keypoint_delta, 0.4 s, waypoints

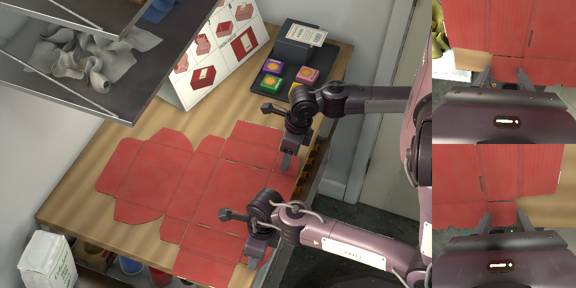R 190 1287 1069, -11 99 -1, 32 5 95, 57. L 94 1297 778, -5 100 6, 31 -5 95, 58. Base. Camera 2135, 0 76 66, 100 0 0

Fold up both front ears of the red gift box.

R509472474473493504469498495 L521469513475494509476497518 B500500500
